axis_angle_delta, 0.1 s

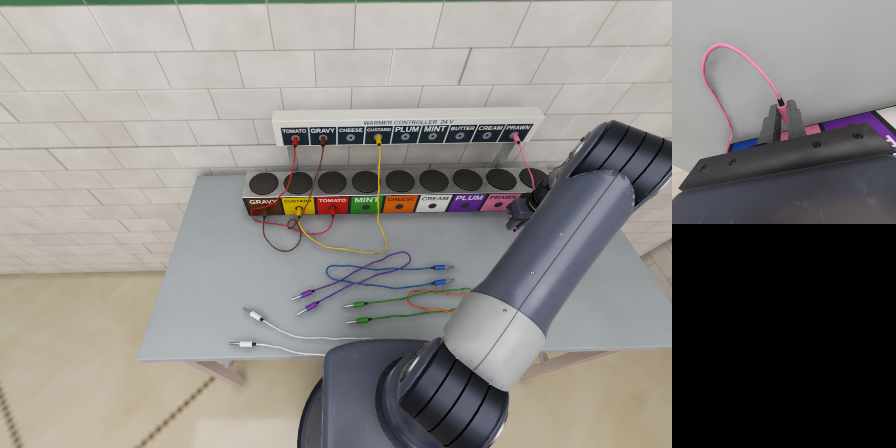R 521 -371 841, 15 0 -99, -3 100 0, 12. Base. Head 0 55. Camera 14 152 1572, 57 0 -82, 0 -100 0

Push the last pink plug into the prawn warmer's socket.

position: 0.5 0.0 -0.3; rotation: 0.16 -0.88 -0.45 0.2; gripper: 0.0
base: 0.0 0.0 0.0
